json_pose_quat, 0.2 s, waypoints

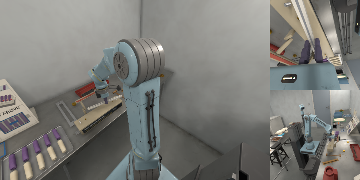R 429 -77 112, 0 -1 -100, -96 27 -1, 13. Base. Camera -2 121 551, 53 -58 -62, -74 -68 0
{"arm": {"position": [0.429, -0.077, 0.112], "rotation": [0.002, 0.603, -0.797, 0.006], "gripper": 0.013}, "base": [0.000, 0.000, 0.000]}

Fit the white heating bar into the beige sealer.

{"arm": {"position": [0.437, -0.039, 0.095], "rotation": [0.002, 0.693, -0.721, 0.002], "gripper": 0.000}}
